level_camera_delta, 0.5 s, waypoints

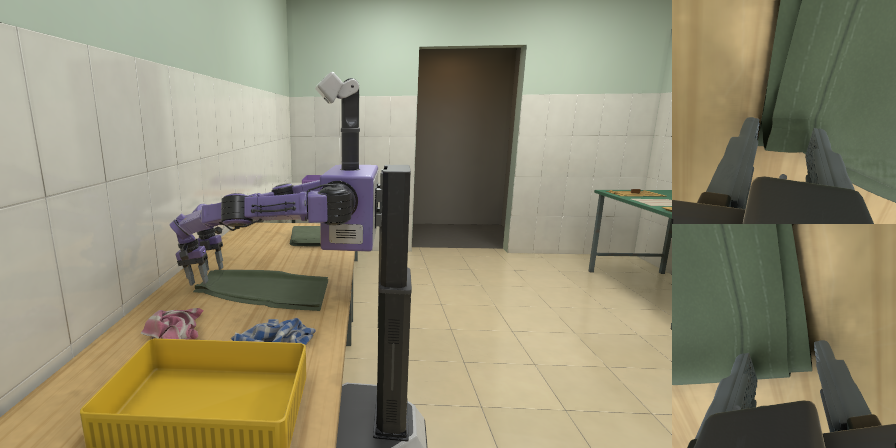R -492 575 1628, 15 99 -8, -98 16 8, 49. L -506 575 1482, 16 99 5, 99 -15 -7, 41. Base. Camera 616, 0 24 97, 100 1 0

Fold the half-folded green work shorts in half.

R500522500500500500500 L500522500500500500500 B500500500
